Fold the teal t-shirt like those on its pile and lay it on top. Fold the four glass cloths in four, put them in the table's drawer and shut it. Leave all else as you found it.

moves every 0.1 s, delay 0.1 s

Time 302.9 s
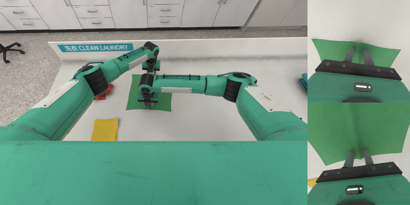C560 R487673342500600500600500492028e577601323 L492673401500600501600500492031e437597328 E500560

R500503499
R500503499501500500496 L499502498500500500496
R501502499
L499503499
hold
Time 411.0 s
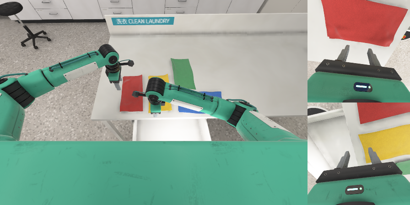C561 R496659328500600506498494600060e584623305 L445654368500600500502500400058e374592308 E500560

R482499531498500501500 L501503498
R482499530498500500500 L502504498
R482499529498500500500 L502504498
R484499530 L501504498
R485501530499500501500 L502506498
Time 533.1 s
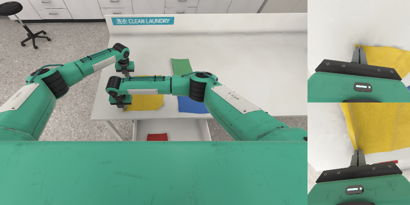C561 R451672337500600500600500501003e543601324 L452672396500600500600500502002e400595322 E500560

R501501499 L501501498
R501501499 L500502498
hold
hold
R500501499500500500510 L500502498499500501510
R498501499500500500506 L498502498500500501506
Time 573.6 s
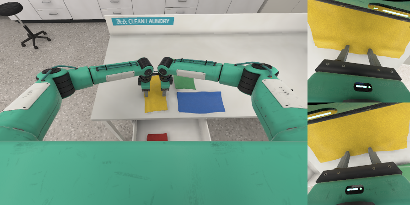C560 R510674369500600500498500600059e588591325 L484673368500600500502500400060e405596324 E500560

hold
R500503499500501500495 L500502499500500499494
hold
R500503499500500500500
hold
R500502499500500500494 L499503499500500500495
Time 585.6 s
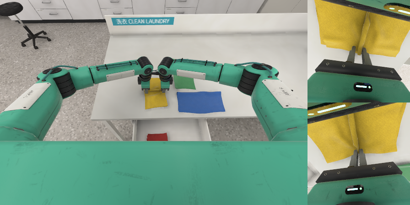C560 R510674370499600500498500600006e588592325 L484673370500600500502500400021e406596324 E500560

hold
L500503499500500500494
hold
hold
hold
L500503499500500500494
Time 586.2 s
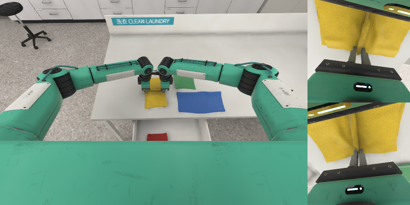C560 R510674370499600500498500600006e588592325 L484673370500600500502500400016e406596324 E500560

hold
hold
hold
L500503499500500500497
hold
hold
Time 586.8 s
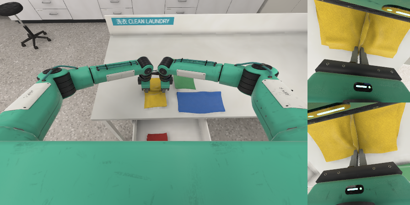C560 R510674370499600500498500600006e588592325 L484673370500600500502500400007e406596324 E500560

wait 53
R501502499 L499501500
R501500499 L499500500
R500499499 L500499499
R500499498500500499495 L500498499500500500495
hold
R500499499500500500500
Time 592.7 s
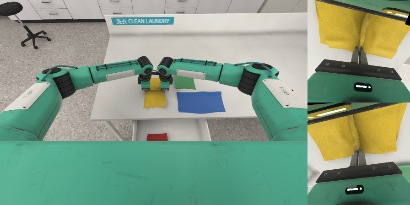C561 R510673369500600500498500600003e588591324 L484672370500600500502499400004e406596323 E500560

hold
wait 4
R500495499 L500495499
R500491499 L500491499
R500488499500500501500 L500488498500500499500
R500486499 L500486498
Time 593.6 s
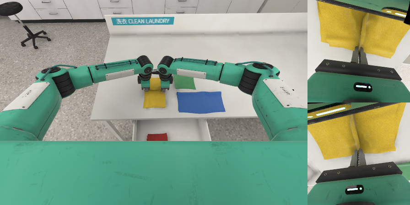C561 R510672369500600500498500600003e589591325 L484671370500600500502500400004e405595324 E500560

R500484499500500501500 L499484499500501499500
R500485499500500501500 L500485498500501499500
R500488499500500501500 L500488498500500499500
R500492499 L500492499
R500495499 L500495499
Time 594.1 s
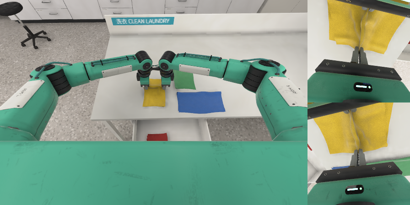C561 R510664369498600500499500600003e591588325 L484663369502600500502500400004e403592324 E500560

hold
hold
hold
R500489499501500501500 L500490499
R500478498 L500479499501500499500
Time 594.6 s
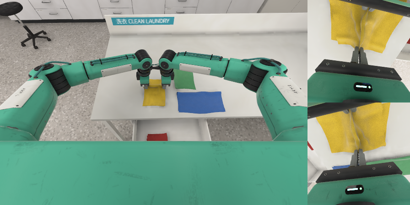C561 R510663369498600500499500600003e592587325 L484662369502600500502500400004e402592324 E500560

R500469497500500501500 L499469497
R500464496e506483503 L499465496500500499500
R500466497500499501500e506483503 L500467495
R500472496500499501500e505487501 L500472494499500499500e495487503
R500477492499500501500 L501478492500500499500e496489502
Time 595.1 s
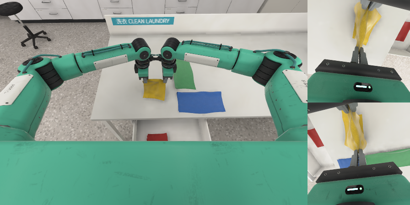C561 R510647368496600501498499600003e596580326 L484647368504600501502501400004e399586325 E500560

R501482488500500501500 L501483487500500499500
R502485480 L502485478
R503487471 L503487471
R504490464 L503489465
R504492460 L504492461
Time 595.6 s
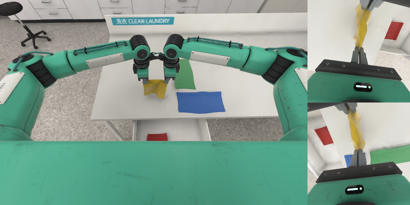C561 R511638359494600501498499600003e601576324 L485637359506600501502501400004e395582325 E500560

R503495461 L504495461
R503498464500500500500e509499495 L503498464500500500500
R504501464 L503500464501500500500
R503502463501500500500 L504501463501500500500e499503499
R503503462502500500500 L504503462502500500500
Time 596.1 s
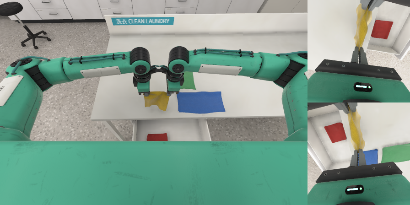C561 R513636337494600501498498600003e608576320 L487635336506600502502502400004e392585323 E500560

R504504464502500500500 L504504464
R503505468502500500500 L503505468501500500500
R502507473502500500500 L502507473502500500500
R501512479503500500500 L501512479503500500500
R500518484504500500500 L500518484505500500500
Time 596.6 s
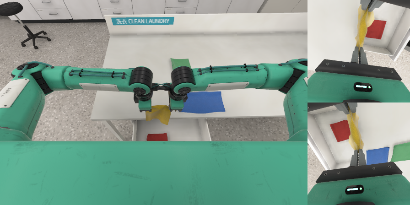C560 R515639320494600506498494600003e611580317 L489639319506600506502506400004e393588322 E500560

R499526488505500500500 L500526488506500500500
R500533490506500500500 L500533490506500500500
R500535494506500500500e497517494 L500534494506500500500
R500533498506500500500 L500533497505500500500
R500531500505500500500 L499532499505500500500
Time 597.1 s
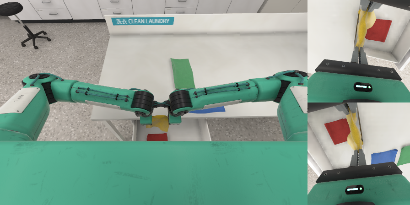C560 R515656315494599516498484599003e611590314 L489655315505598516502516401004e394597319 E500560

R500531500505500500500 L500532499505501500500
R499532500505500500500 L500532500505500500500
R499531500505500500500 L500530500504500500500e503511494
R500524500504500500500 L499524500504500500500
R500516499 L500516500503500500500
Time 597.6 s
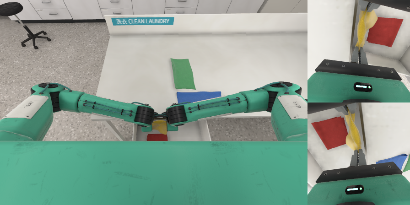C560 R515674315494597524498475597003e609599310 L489673315505597524502524403004e395606314 E500560

R500508499501500500500 L500508499
hold
hold
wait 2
R501533462 L500533461
R502565426e490549469 L501565425e513548467
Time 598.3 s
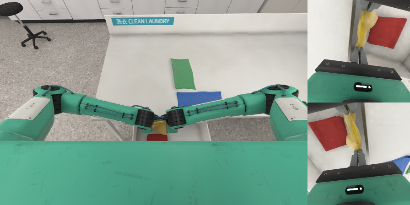C560 R515677315494596526498474597003e608602309 L489677315505596526502526403004e396608313 E500560

R501564423e488548467 L502563423e514547464
R501547442 L501546442e511533470
R501532466 L500531465e507520481
R500518485 L500518484
R500507495 L499508494
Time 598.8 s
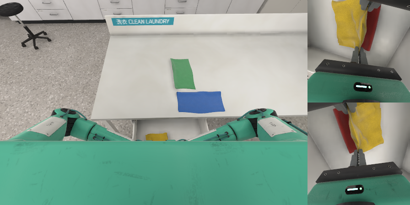C560 R515705285494596526498474596003e604622295 L489705284505596527502526404004e402628298 E500560

R500501498
hold
hold
R500500499501500500515 L500500500500500500514
hold
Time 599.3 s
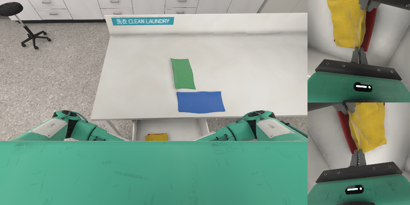C560 R515707283494596526498474597003e603623294 L489707282505596526502526403004e402629297 E500560

hold
hold
R500499500500500500514 L500499499501500500514
hold
hold
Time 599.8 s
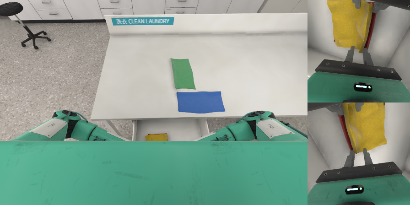C560 R515707283494596526498474596032e603624294 L489707283505596526502526404032e402629296 E500560

hold
R500492497499500500500 L500492498499500500500
R500484495 L499484496
R500478495498500499500 L499478496498500500500
R499474496497500499500 L499475497497500500500
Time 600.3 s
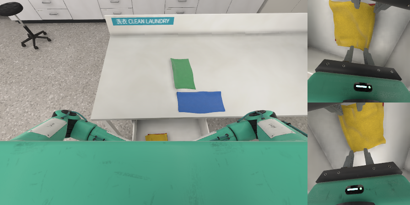C560 R515704282493597525498475597032e604623294 L489703282505597526502526403032e401628297 E500560

R499474500496500499500 L499474500496500500500e496489510
R500477504496500500500 L499477504496500500500
R500480511496500500500 L499480511496500500500
R501482517495500500500e504482515 L499482518495500500500
R500486518496500500500 L499486518495500500500
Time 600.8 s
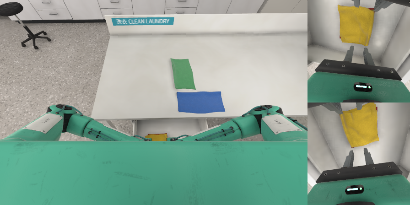C560 R515691284494598518498482598032e606617298 L489691284505598519502519402032e399623302 E500560

R500491515497500500500 L499491514
R500496508 L499495507499500500500
hold
L500500499
R500499499
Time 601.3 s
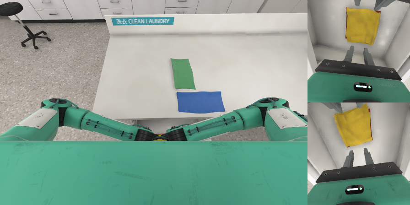C560 R516687290494599513498487599032e608612302 L488686290505599514502513401032e397619305 E500560

hold
hold
R500490505 L499489505
R499478512499500500504 L499478511499500500504
R499469519498500500500 L498469519498500500500
R499464524498501499500 L498465525498500500506e494475517
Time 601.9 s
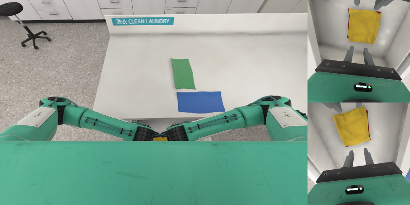C560 R516682293494599513498487599036e608609304 L488682293505599513502513401033e396616307 E500560

R498465528498501499500 L498465528
R498470529498500500505 L497470529498500500500
R498476531498500500500 L497476531
R498482532498500500500e500480512 L497482533498500501504
R497487535498500499500e496482513 L496487535498500501500
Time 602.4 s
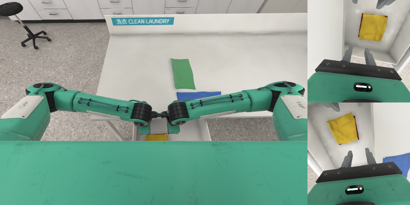C560 R515665309495599509499491600041e610598311 L487665308505599509502509400039e392604314 E500560

R496488538498500499504e494485512 L496488538498500500500
R496489540498500499500e493487511 L496489540498500500500
R496491542498500499500e492488511 L496491542498500501505
R495492544498500500500e489489511 L495492544498500501500
R495493544498500500504 L495493544498500501500
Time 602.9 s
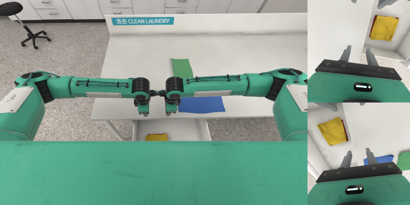C560 R513659331497600504498496600045e607589317 L485659330504600505501505400048e391594318 E500560

R496494544498500499500 L495494544498500501500
R496496543498500499500 L496496543498500500504
R496497543 L496497543499500500500
R496499542500500499504 L496500541
R496500542 L496501542500500501500e515493509
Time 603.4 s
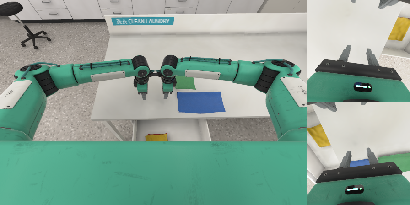C561 R510657355498600500498500600049e598585323 L482656355503600500501500400052e394590322 E500560

R497502542 L496501542500500501503
R498503542 L496502542
R497503542501501499504e472498510 L496504542501500501500
R496504542e468498510 L496505542
R496506542e465500509 L496506542501500501504
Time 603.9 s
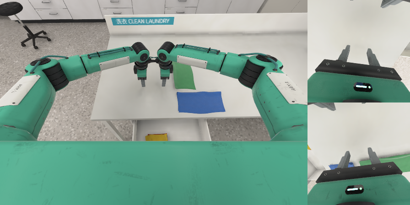C561 R508659379499600499499501600057e585584328 L480658379501600499501499400055e404587326 E500560

R497508542 L496507542
R498509541501500499503 L497508540
R498507531 L498507532
R498505520 L498505521
R500502510 L499501509501500501500
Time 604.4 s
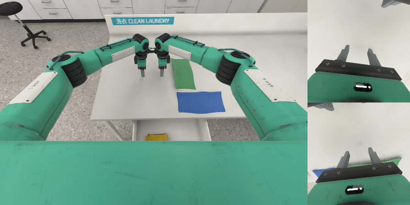C561 R507663401500600499499501600060e565585331 L478662401501600499501499400059e420587330 E500560

R500500502 L500499501
hold
hold
hold
hold
B500497500
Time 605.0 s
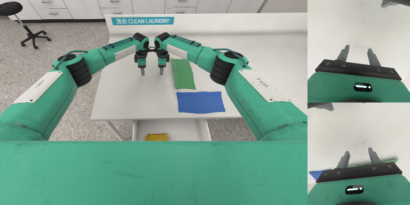C561 R506664404500600500499500600060e561585331 L478663404500600500501500400059e423587330 E500560

B501487500
B503474500
B505462501
B506452500
B506445500
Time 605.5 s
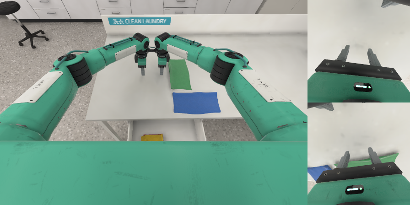C561 R507664405501600500499500600060e563585332 L479663404500600500501500400059e425587331 E500560

B506441501
B506441501
B506445500
B506451500
B505461500
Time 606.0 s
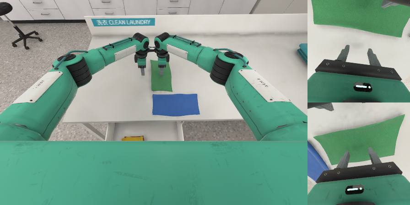C561 R506664404500600500499500600060e561585332 L478663404500600500501500400059e423587331 E500560

B503472500
B501486500
hold
hold
hold
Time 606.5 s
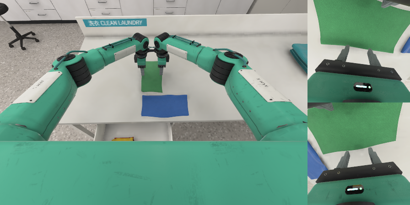C561 R505664404500600500499500600060e560585331 L477663404500600500501500400059e422587330 E500560

hold
hold
hold
hold
hold
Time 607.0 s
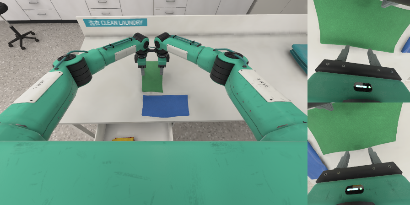C561 R506664404500600500499500600060e561585331 L478663404500600500501500400059e423587330 E500560

hold
hold
R501502499 L501502499
R500505499 L501505500
R500508499 L502508501
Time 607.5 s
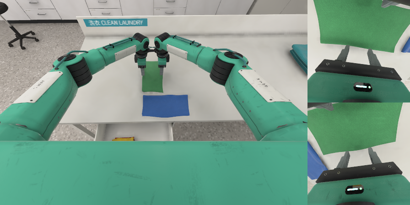C561 R506664405500600500499500600060e561585331 L478663404500600500501500400059e424587330 E500560

R500510500 L502510502
R500511501 L503511501
R500510500500499500500 L503511501
R500508499 L502509501
R500505499 L501505500
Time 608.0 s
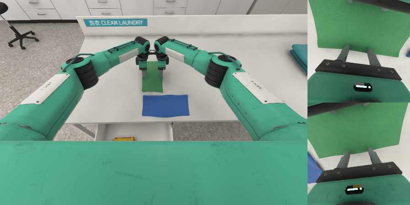C561 R506670405500600500499500600060e557588330 L479670405500600500501500400059e429590330 E500560

R500502499 L500501499
hold
L500499499
hold
hold
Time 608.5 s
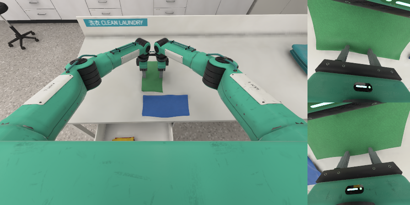C561 R506672406500600500498500600060e555589330 L480672406500600500501500400059e432591330 E500560

hold
hold
R501498498 L500498497
hold
R501498498
hold
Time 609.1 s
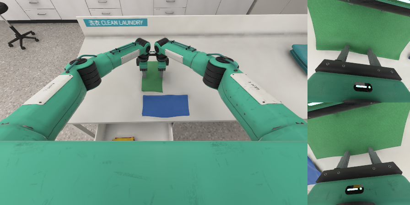C561 R506672406500600500498500600060e556589330 L480672406500600500501500400059e431591330 E500560

hold
hold
R500499498 L500499498
R500501498 L500500498
R500502498 L500502498
R500502498 L500502499
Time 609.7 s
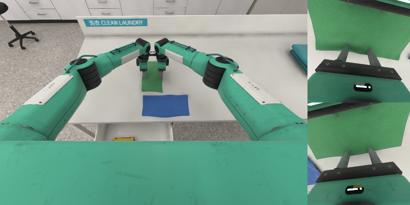C561 R506673405500600500498500600060e556589330 L480672406500600500501500400059e431591330 E500560

R501502498 L500502499
R501502498 L500502498
R501503498 L500502498
L500503499500499500500
hold
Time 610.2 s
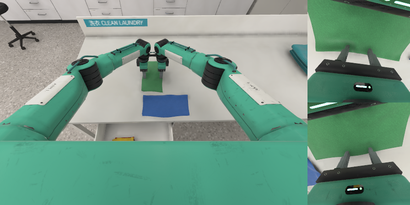C561 R506673406500600500498500600060e555590330 L480673406500600500501500400059e432591330 E500560

hold
hold
R501503498500500500494 L499502498500500500496
hold
hold
hold
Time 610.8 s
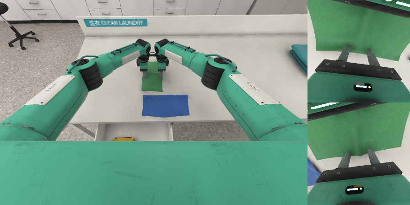C560 R506673406500600500498500600055e554590330 L480673406500600500502500400055e433591330 E500560

R501502498500500500494 L499503498500500500494
hold
hold
R501503498
R501503498500500500494 L499502499500500500494
hold
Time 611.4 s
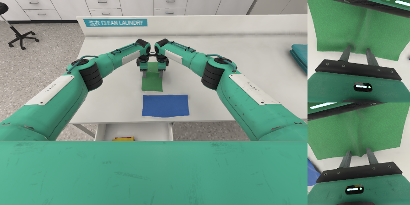C560 R506673406500600500498500600043e554590330 L480673406500600500502500400043e432592330 E500560

hold
L499503498
R501503498499500499494 L499503498500500500494
hold
R501502498500500500500
hold
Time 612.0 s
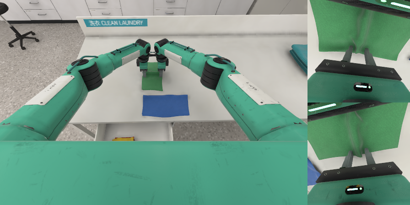C560 R506673406500600500498500600038e554590330 L480673406500600500501500400038e432592330 E500560

R502503498500501500494 L499502499500500501494
hold
L499503498500500500500
hold
R501503497499500500494 L499502499500500500494
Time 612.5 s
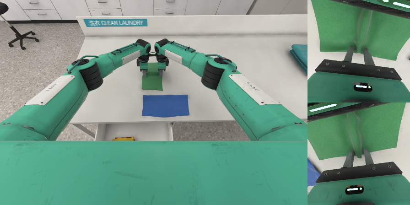C560 R506673406500600500499500600032e554590330 L480673406500600500501500400032e432591330 E500560

hold
L499503498
hold
R501503498500500499495 L499503498500500500494
L499502499
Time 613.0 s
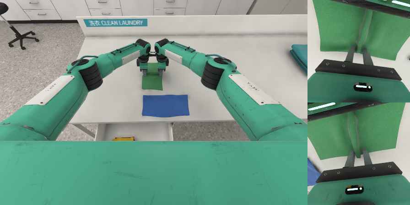C560 R506673406499600500499500600026e554590330 L480673406500600500501500400027e432592330 E500560

R502503498500500500500
L499503499
R501502498500500500494 L499503498500500500494
R501503498
hold
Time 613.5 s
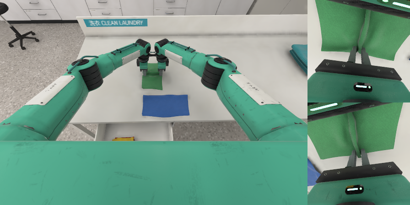C560 R506673406500600500498500600016e554590330 L480673406500600500501500400016e432592330 E500560

hold
R502503498500500500494 L499502499500499501494
hold
L499503498500500500500
hold
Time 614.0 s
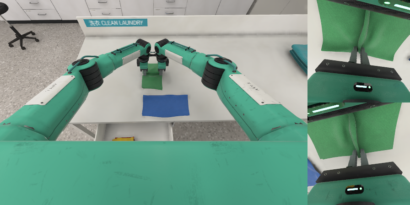C560 R506673406499600501498499600012e555590330 L480673406500600500502500400011e433591330 E500560

R501503497499500499495 L498503498500500500496
hold
hold
hold
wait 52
R502501497 L499501498
